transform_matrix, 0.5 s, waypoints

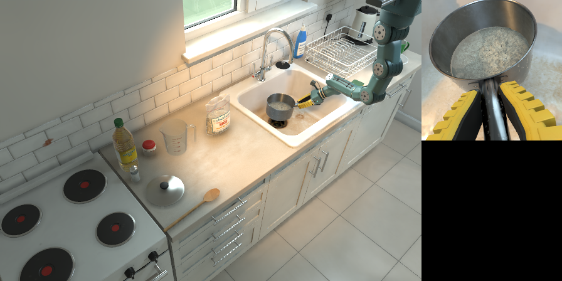R 12 -344 844, 51 -59 -63, -76 -65 0, 18. Base. Camera 1436 574 2119, -45 -55 -70, -77 63 0
matrix: 0.412 -0.758 0.506 0.012 -0.480 -0.653 -0.586 -0.344 0.774 -0.002 -0.633 0.844; gripper: 0.018
base: 0.000 0.000 0.000

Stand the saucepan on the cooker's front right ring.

matrix: 0.411 -0.734 0.540 0.026 -0.446 -0.679 -0.584 -0.321 0.795 -0.001 -0.606 1.041; gripper: 0.005
